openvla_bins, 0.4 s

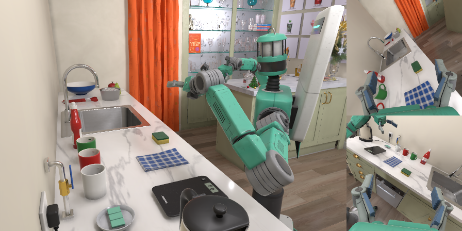R 239 -211 1465, -66 52 -55, -74 -28 62, 116. L 41 -104 1046, -36 4 93, 90 28 34, 116. Base. Camera 1432, 0 -95 -30

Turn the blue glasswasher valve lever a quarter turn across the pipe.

128 128 128 128 128 128 255 128 128 128 128 128 128 255 126 134 103
